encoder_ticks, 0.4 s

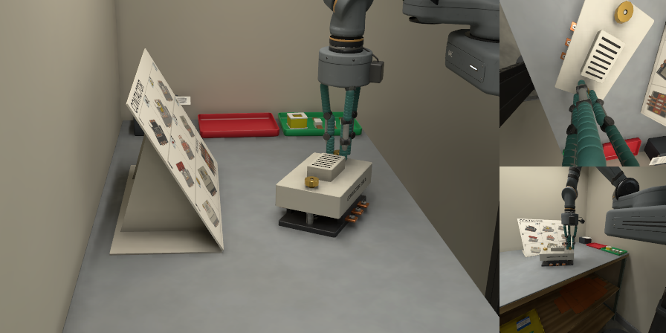R joints 19 -60 35 131 -3 16 -90, 422 138 954, 0 0 -100, 81 59 0, 23. Torso joints 876. Base. Camera 722 1446 1427, -9 -93 -36, -100 9 1
2260,1367,2451,3536,2012,2230,1029,23,876,0,0,2048

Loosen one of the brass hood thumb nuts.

2283,1336,2454,3520,2001,2247,426,16,876,0,0,2048
